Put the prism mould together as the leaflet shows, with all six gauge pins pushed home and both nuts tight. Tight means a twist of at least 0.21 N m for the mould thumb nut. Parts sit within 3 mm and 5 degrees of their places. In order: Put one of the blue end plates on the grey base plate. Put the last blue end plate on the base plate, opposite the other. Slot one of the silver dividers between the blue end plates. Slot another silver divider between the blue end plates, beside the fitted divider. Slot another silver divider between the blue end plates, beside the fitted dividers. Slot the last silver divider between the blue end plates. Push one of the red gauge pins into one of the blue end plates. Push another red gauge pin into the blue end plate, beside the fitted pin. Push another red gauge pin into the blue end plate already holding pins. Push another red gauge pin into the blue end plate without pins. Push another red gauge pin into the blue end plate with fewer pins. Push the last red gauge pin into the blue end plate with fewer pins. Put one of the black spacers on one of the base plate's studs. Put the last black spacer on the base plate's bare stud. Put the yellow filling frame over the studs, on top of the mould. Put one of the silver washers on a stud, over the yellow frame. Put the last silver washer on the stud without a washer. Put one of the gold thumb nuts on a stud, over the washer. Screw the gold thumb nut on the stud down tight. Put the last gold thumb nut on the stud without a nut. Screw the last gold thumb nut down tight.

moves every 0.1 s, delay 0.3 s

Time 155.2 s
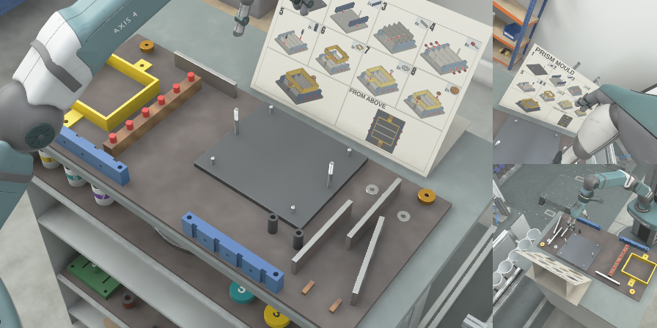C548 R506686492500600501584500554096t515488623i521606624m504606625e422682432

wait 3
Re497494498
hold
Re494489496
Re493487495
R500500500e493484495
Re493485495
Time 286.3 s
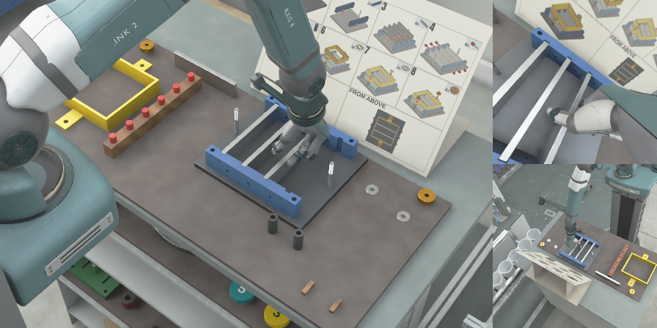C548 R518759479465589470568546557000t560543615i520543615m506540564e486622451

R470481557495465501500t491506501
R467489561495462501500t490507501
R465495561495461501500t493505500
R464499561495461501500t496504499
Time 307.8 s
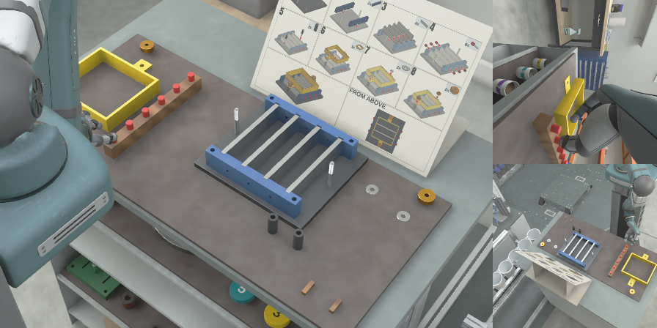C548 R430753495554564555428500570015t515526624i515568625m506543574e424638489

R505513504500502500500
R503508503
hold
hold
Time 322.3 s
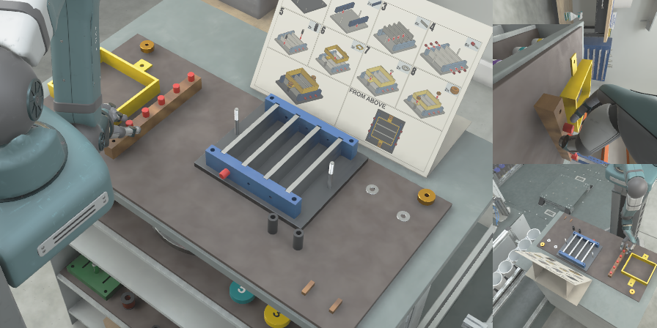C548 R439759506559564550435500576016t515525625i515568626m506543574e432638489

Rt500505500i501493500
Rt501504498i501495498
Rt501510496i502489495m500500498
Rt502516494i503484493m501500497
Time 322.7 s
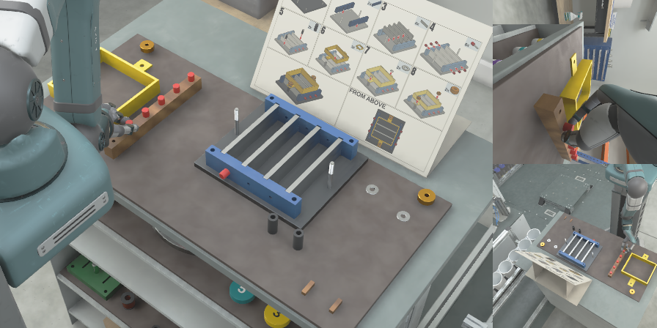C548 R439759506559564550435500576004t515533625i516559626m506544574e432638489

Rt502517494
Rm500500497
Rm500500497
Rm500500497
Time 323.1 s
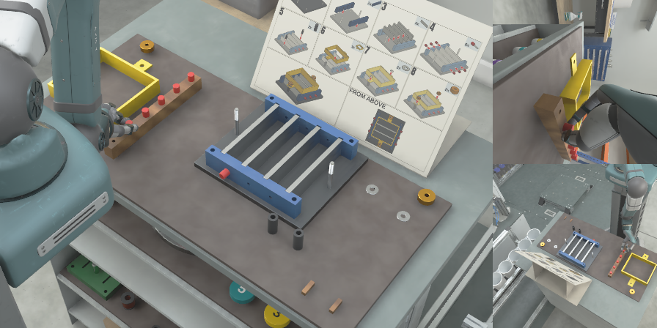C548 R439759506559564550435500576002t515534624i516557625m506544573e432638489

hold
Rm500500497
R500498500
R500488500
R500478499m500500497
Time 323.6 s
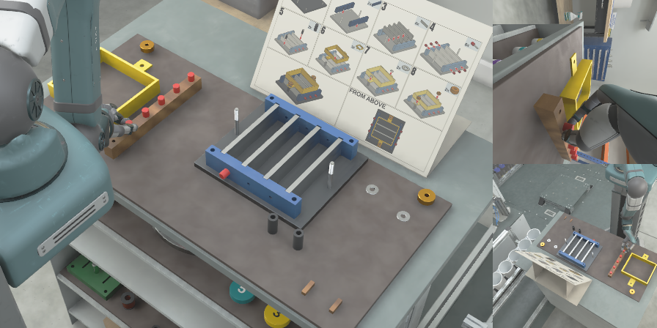C548 R439759506559564550435500576001t515534624i517557625m507544568e432638489

R500476499
R500481500
R501489500m500501498
hold
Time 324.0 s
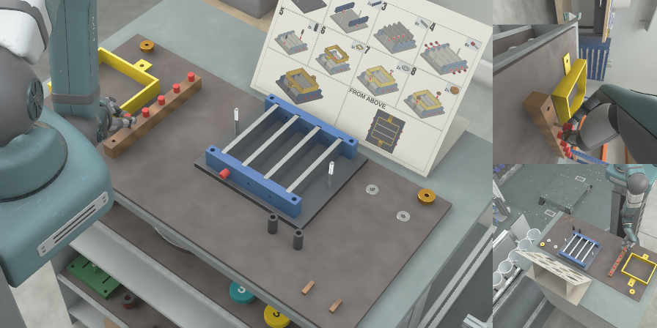C548 R439753505559564550435500576001t515535624i517557625m507544565e432634488

hold
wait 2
R506500496499507508500
R512500492499515516500
R518499488499521522500
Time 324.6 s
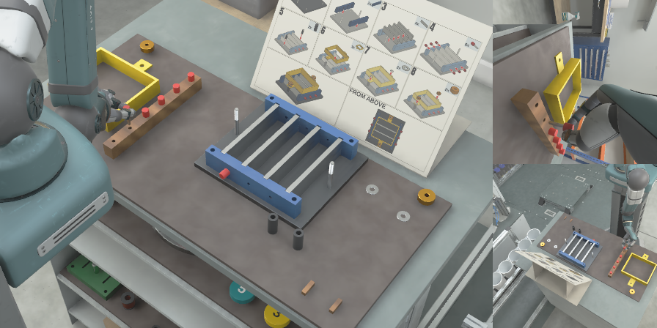C548 R439749506559564550435500576002t515535624i517557625m507545562e432628487

R521500486499525525500
R523501485499527526500
R524500485500529526500
R525500484501530526500
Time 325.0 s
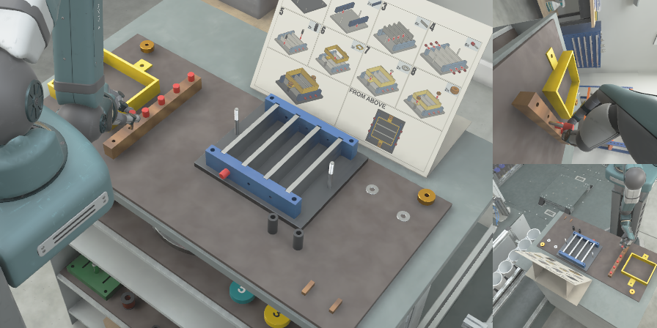C548 R442749503554573541447492585002t515535624i517557625m507545562e437626486

R524501483502530525500
R524502483503531524500
R524502483504531524500
R524502483504532523500t503516495
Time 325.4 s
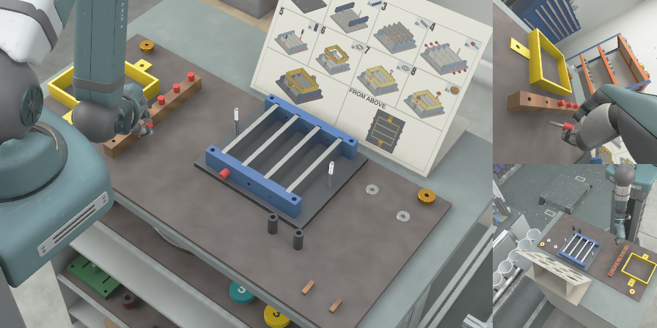C548 R452750495531593521497479598002t515535624i517557625m507545562e448622483

R524502482505532523500
R524502481506532522500
R524503481506532521500
R523503481507532520500
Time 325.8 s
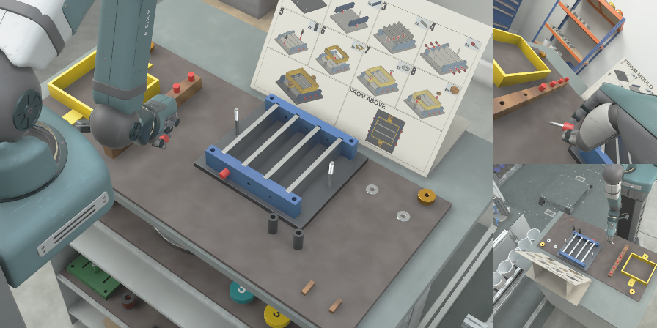C548 R460751488505598518548481586002t515535624i517557625m507545562e460621478

R523503480508533520500
R523504479508533519500
R522504480508533519500
R522503480509534518500
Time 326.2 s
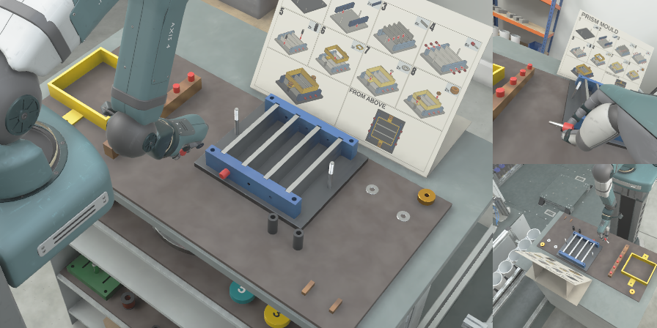C548 R468752480486594531585496552002t516535624i517557625m507545562e471622471

R521503479509534518500
R521504479509534517500
R521504479510534516500
R519504480509533515500
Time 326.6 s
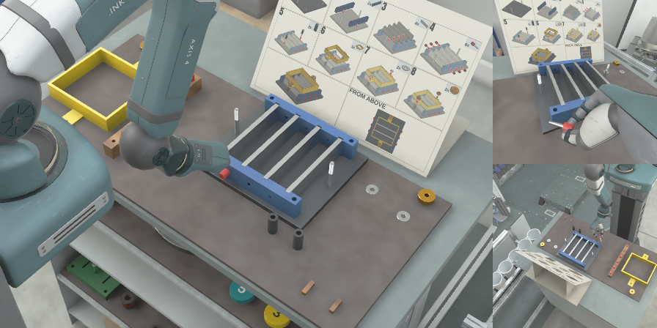C548 R477753473481583552598519506002t516535624i517557625m507545562e481623464

R518504481509531514500
R516506484508526511500
R513509487506521509500
R508514492503513505500
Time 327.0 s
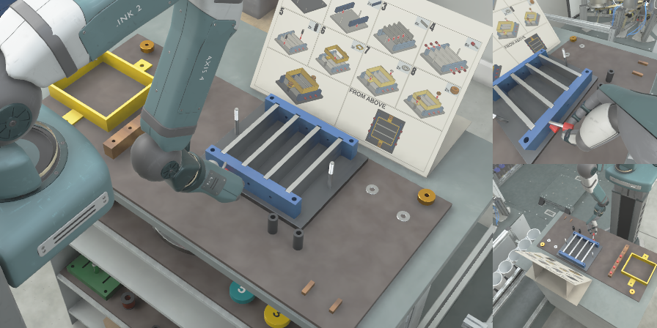C548 R485755466492571570583544465002t516535624i517557625m507545562e488624456

R503517495501506502500
R501512498
hold
hold
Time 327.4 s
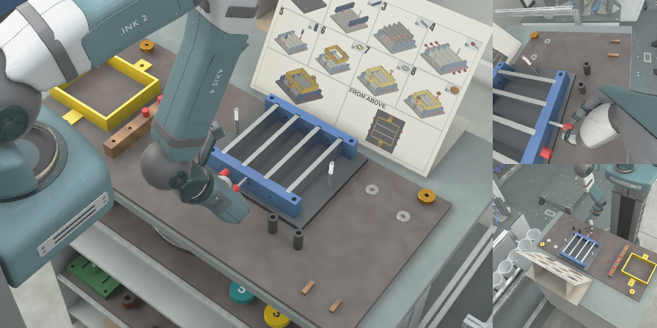C548 R491758461506563577562558447002t516535624i517557625m507545562e492627452

hold
hold
R500500501499499500500
hold
R501500501500499499500
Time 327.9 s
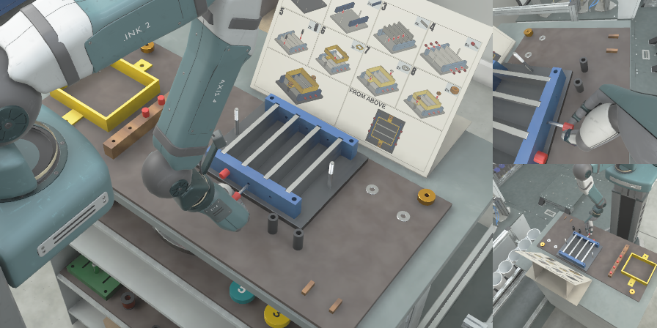C548 R491761460507563577561558447002t516535624i517557625m507545562e493631452

R502500502
R502500502
R502499503
hold
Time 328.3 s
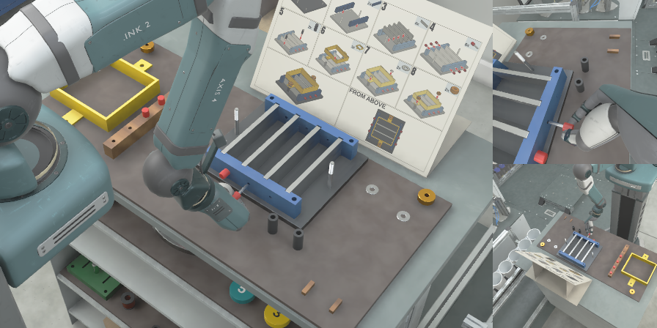C548 R491761461507564577562558447002t516535624i517557625m507545562e493630452

hold
hold
R502500502t504516494
R504500505501501500500
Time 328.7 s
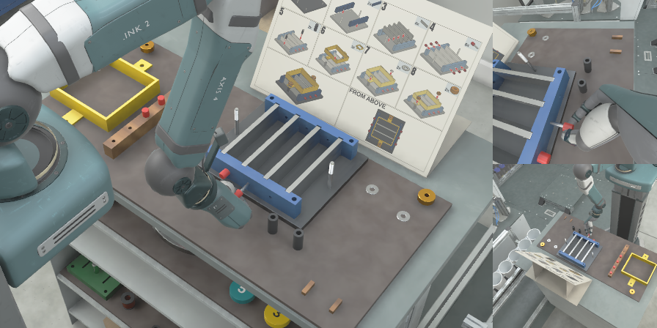C548 R492761462506563577563558447002t516535624i517557625m507545562e492630452

R505500507
R505500507501500500500
R505500506
R505500506
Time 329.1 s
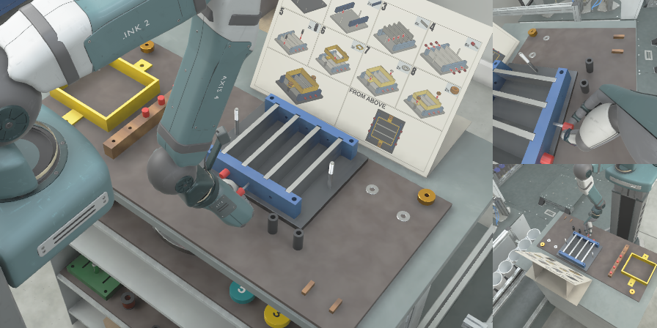C548 R493761463507563578562558447002t517535624i517557625m507545562e492630453

R505500506
R504500505
R503500503
R501500501500501500500
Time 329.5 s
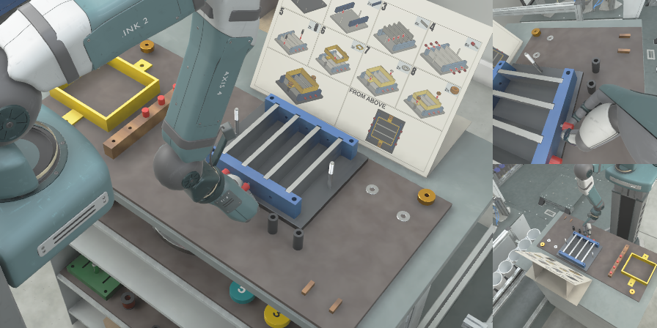C548 R495761466507562578562559448002t517535624i517557626m507545562e491629454

R501500501
R501500501500500500500
Rt502512497i501488496
Rt500504499i500496499
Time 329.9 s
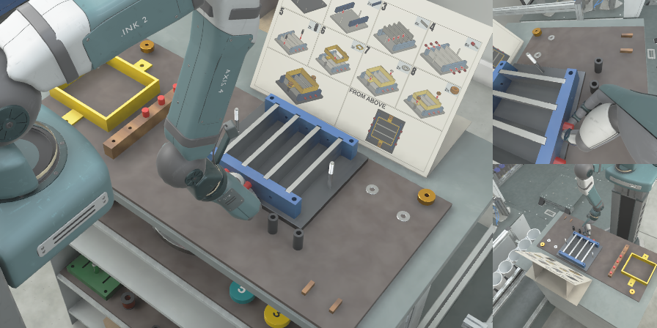C548 R496761467507562578562559448002t516535624i517557626m507545562e491629454

Rt500499500i500501500
Rt501497500i501503500
Rt501495500i500505500
Rt500491500i499510499m500499505
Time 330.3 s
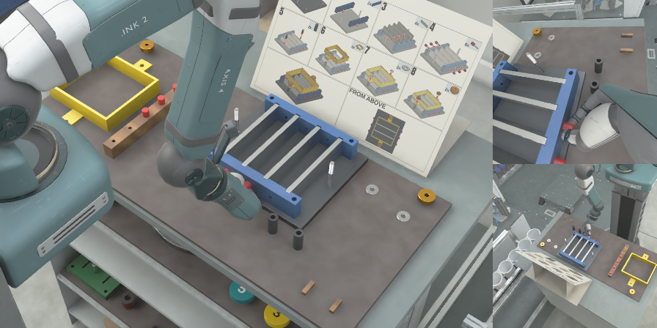C548 R496761467507562578562559448003t516534624i516558626m507545562e491628454

Rt500490500i499510499m500499504
Rt500491500i499505500m500499507
Rt500494500i499503501m500500506
Ri499503501m500500503
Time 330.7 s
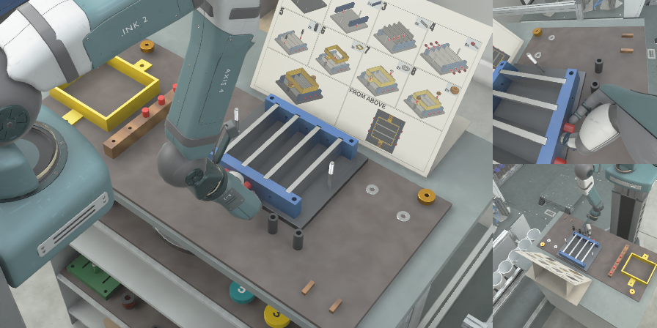C548 R496761467507562578562559448012t515528624i516565625m507544565e491628454

R501498499t500500501m500500502
R503484496500502500500t500503501m500500502
R504470495
R490467507501492494500t501504500i500499500m500500502
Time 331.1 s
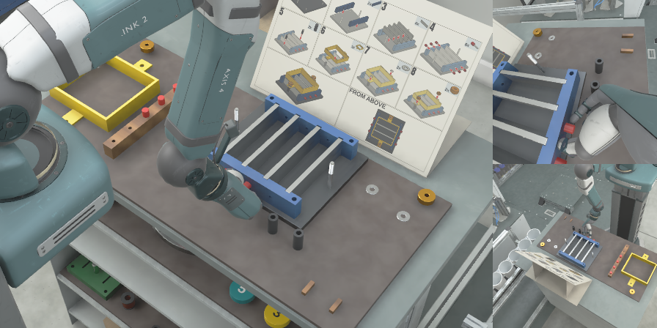C548 R496761467507562578562559448020t515521624i515567625m507544571e491628454

R472473525503481488500
R459484539504473484500
R452495546505470482500m499500501
R449502547507468480500t500501500
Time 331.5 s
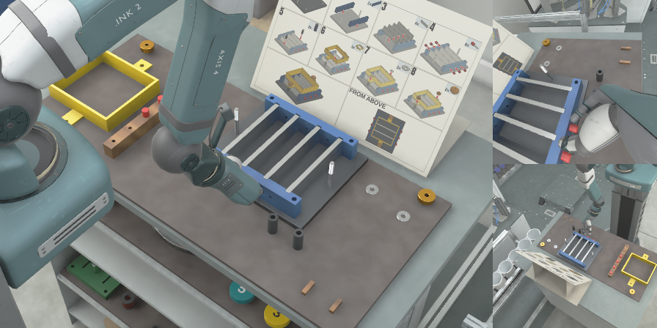C548 R494750468505561579569556453017t515524625i515569625m507543573e489619452

R449504547508469480500m500500501
R450506546509471481500
R451508544509474482500
R457511538508478485500
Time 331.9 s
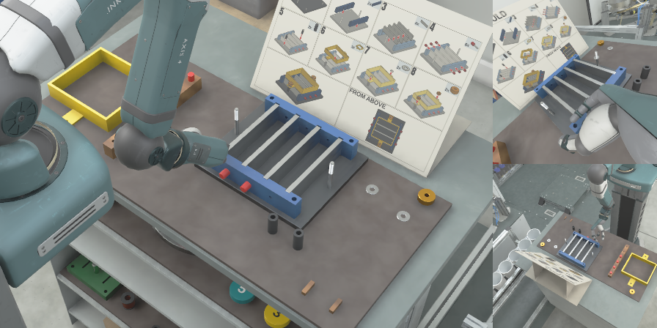C548 R477747484488557581591538486016t515525625i515568625m506543574e476626469

R464511531508482487500
R472510524507487490500
R479508517505491493500
R488505510503495496500
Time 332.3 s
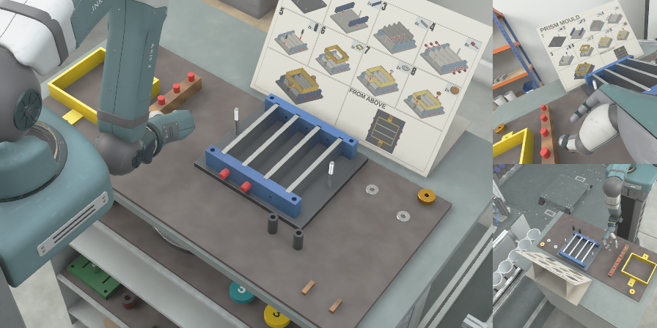C548 R456751504471554579595510528015t516526625i515568625m507543574e459639482

R495502503501498499500
hold
hold
R498506503500499500500
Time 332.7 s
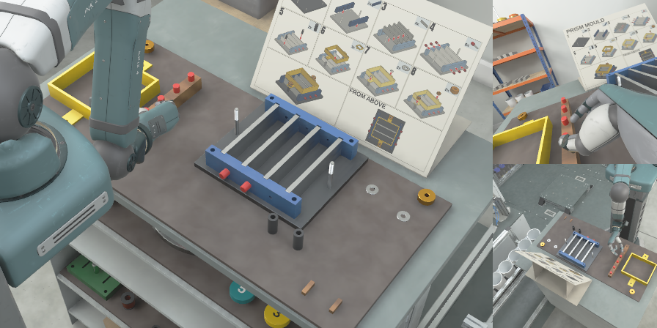C548 R449753511467552579592499539015t516526625i515568625m507543574e451646486

R497513506
R496515507500498500500
R497512506
R498507504
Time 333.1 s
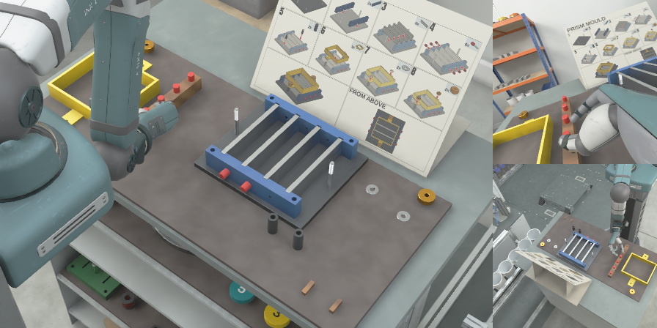C548 R449755511466552579592500540015t516526625i515568625m507543574e450647486

hold
hold
Rt500506500i500495500
hold
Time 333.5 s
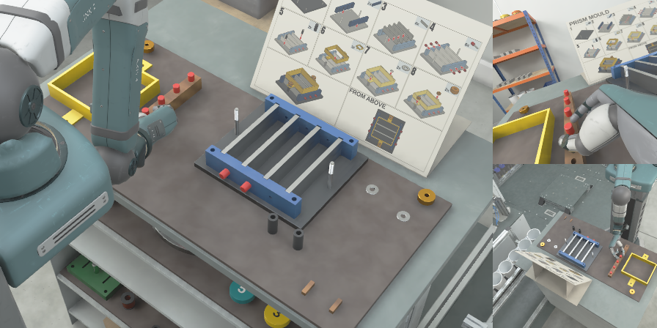C548 R447759513465551578591500541015t516526625i515568625m507543574e449651486

Rt500506500i500494500
Rt499506500i500494500
Rt499506500i500494500
Rt499507499i501493499
Rt499508499i501493500
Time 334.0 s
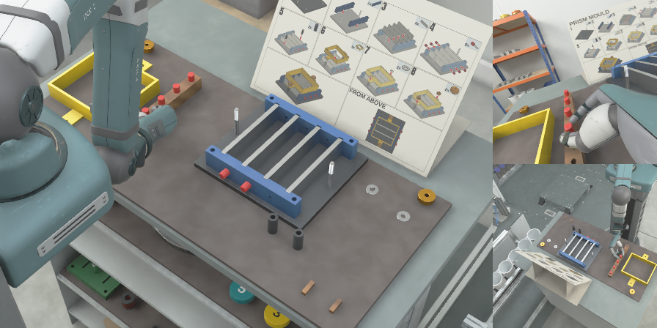C548 R448759513465551578591500541009t516530625i515565626m507543574e449651486

Rt499506498i501495499
Rt500512496i502489496m500500497
Rt501517493i503484493
Rt500513495i502488495m500500497
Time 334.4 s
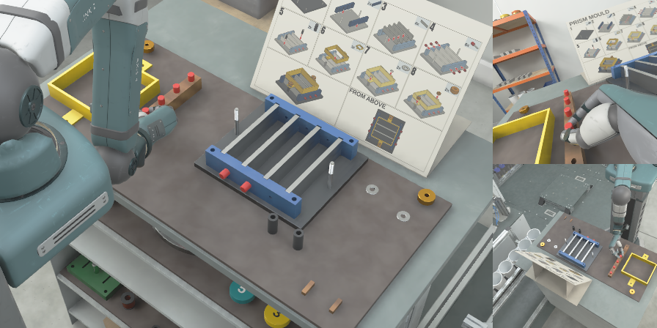C548 R447759513465551578591500541002t516534626i516560626m507543574e449651486

Rt499509497i500493497m500500497
Rm500500497
Ri501492498m500500497
Rt500508498m500500497
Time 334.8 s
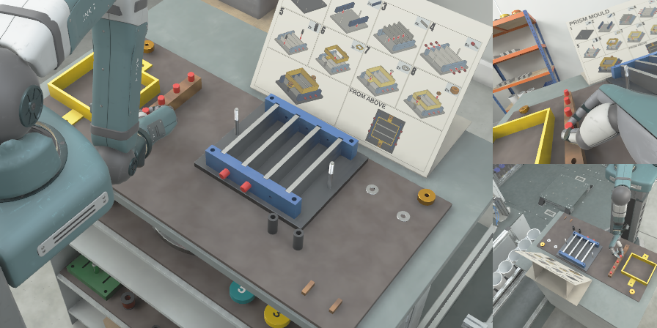C548 R447759513465552578591500541001t516535625i517559626m507543572e449651486

hold
Rm500500497
hold
R501500499
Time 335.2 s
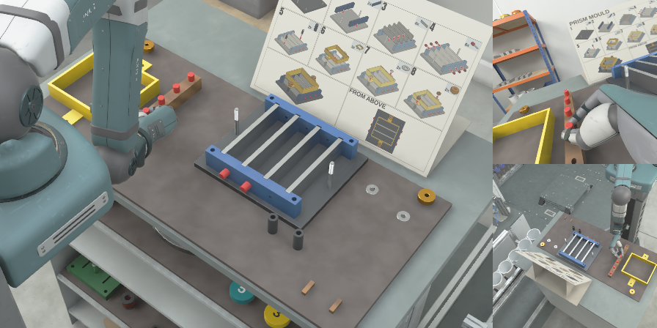C548 R447759514465551578591500541001t516535625i516559626m507544568e449651486

Rm500501498
hold
Rt500511497i501491497
Rt500512496i502489496
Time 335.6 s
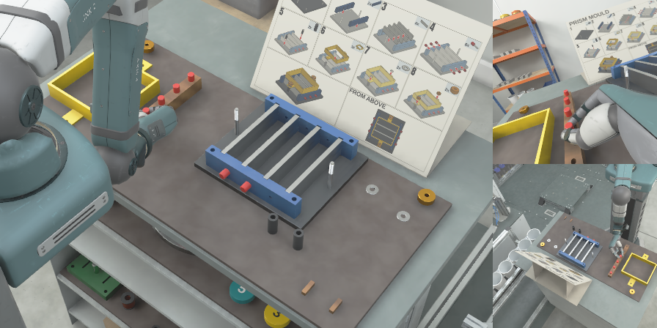C548 R448759513465552578591500541002t516535625i516559626m507544565e449651486

R500494500t500515495i502487495m500500499
R500483500t501516495i503486495
R500476499t501514495i502487495
R500477500t500509497i501492497
R500484500t500511497i501490497
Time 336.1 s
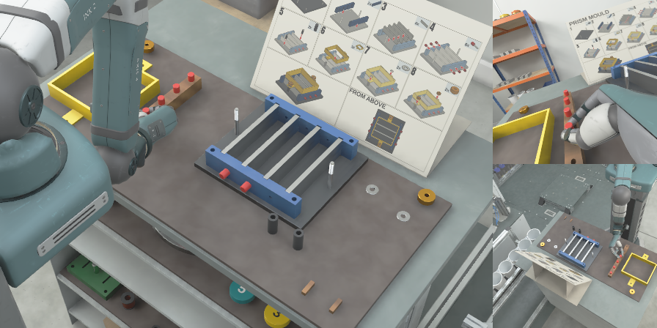C548 R448759513465552578591500541002t516535625i516559625m507545563e449650486

R500493500t500508498i501492498
hold
hold
R505498495495498492500m500500501
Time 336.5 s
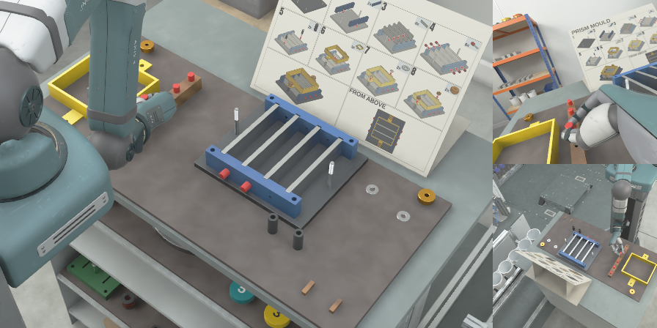C548 R448750513465552578591500541002t516535625i516559625m507545563e449642486

R511496489490495483500
R516493484486492476500
R518493480483489473500
R519494479480487472500
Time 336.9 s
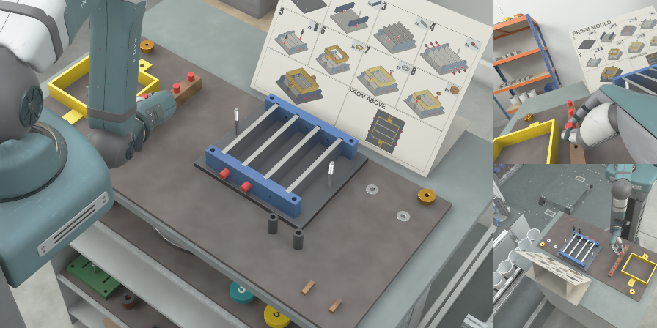C548 R448749512466555576591497542002t516535625i516559626m507545563e450640486

R519495479479486472500
R519497479479484473500
R519498479479483473500
R520499479478481474500
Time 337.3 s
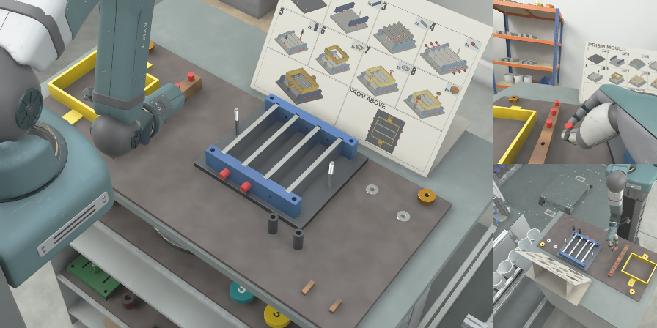C548 R455748505480578559581479555002t516535625i516559626m507545564e456629482

R520500479478480476500
R520501479478480477500t501509497i501491497
R520502478478478478500i501492497
R520503477477477479500t501510497i501490497m500500499
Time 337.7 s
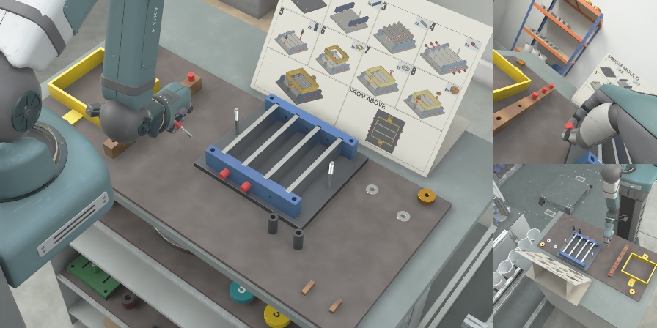C548 R464747495504596529554473580002t516535625i516559626m507545564e461619476

R521503477477476480500t501511496i502489496
R521504476477476481500t501513496i502487496
R522504475478475483500t501514495i502485495
R522505475477474484500t502516495i503484495
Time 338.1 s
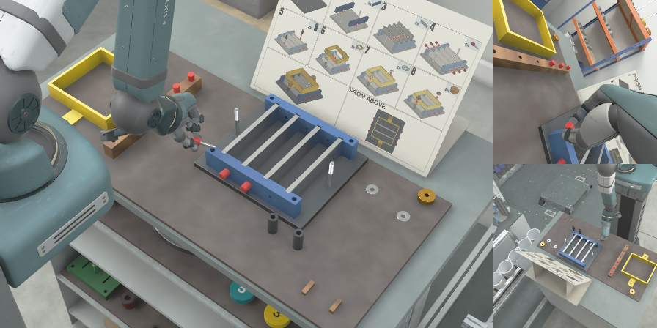C548 R474748483535594500515494599002t516536625i516559626m507545563e465613471

R523505474477473485500t502517494i503484494
R523507473477473487500
R524508472477473488500
R524508472479473490500
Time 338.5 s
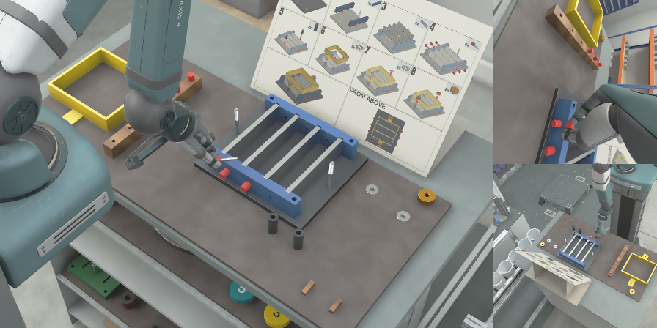C548 R484750473560579489481528594001t516536624i516559626m507545563e471611466

R523509473480475492500
R520511477483478494500
R516514481487483496500
R510516488492490498500
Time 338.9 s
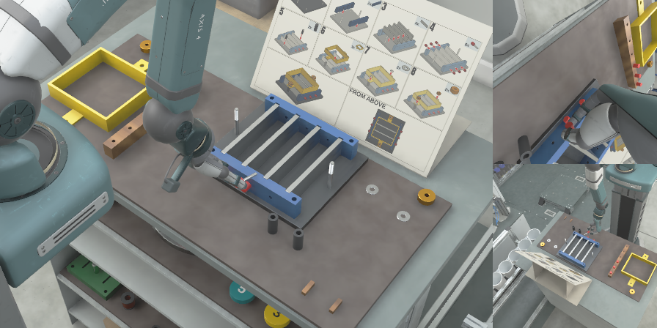C548 R494752461577564493456560567001t517536624i516559626m507545563e479613460

R505517494t502514496i502486495
R502511498t501512496i501488495
R500504499t501508498i501492498
hold
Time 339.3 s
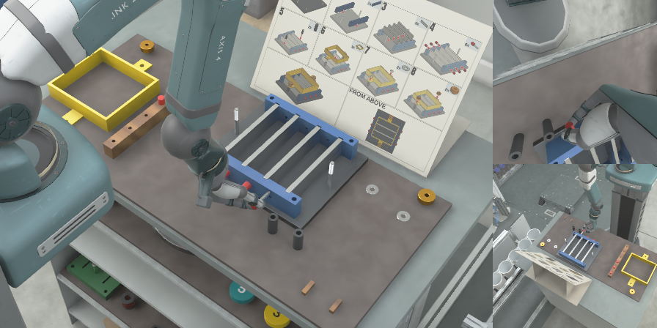C548 R500758454581559502446574541001t517536624i516559626m507545563e486618455

hold
R499500500499499500500m500500501
R499499501498498501500
hold
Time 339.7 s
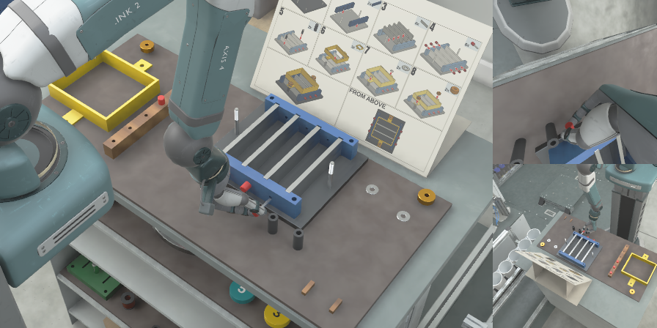C548 R500761454581558502446574540002t517535625i516559626m507545563e487621455

R500500501500499500500
R502500502
R502500503
R502500502
